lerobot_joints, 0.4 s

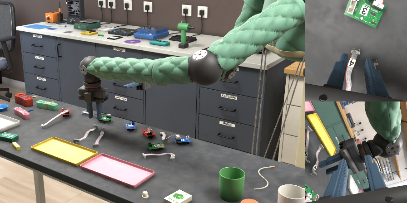R joints 10 24 -31 109 -138 14 -98, 764 -33 980, 77 64 0, 9 -11 99, 29. L joints 62 18 -76 67 66 -83 -75, 901 20 857, -3 -5 -100, -85 53 0, 29. Torso joints 835. Camera 942 1724 1521, -15 -93 -34, -99 16 0
{"right_j1.pos": 10.2, "right_j2.pos": 24.0, "right_j3.pos": -30.9, "right_j4.pos": 108.9, "right_j5.pos": -137.7, "right_j6.pos": 13.8, "right_j7.pos": -97.5, "right_grip.pos": 27, "left_j1.pos": 61.5, "left_j2.pos": 17.6, "left_j3.pos": -75.5, "left_j4.pos": 66.8, "left_j5.pos": 66.0, "left_j6.pos": -82.6, "left_j7.pos": -75.2, "left_grip.pos": 26, "t1.pos": 835.4}

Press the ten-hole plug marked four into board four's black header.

{"right_j1.pos": 25.0, "right_j2.pos": 36.1, "right_j3.pos": -45.5, "right_j4.pos": 103.0, "right_j5.pos": -120.8, "right_j6.pos": 3.9, "right_j7.pos": -132.9, "right_grip.pos": 27, "left_j1.pos": 61.5, "left_j2.pos": 17.8, "left_j3.pos": -75.6, "left_j4.pos": 67.2, "left_j5.pos": 65.9, "left_j6.pos": -82.6, "left_j7.pos": -75.1, "left_grip.pos": 26, "t1.pos": 835.5}
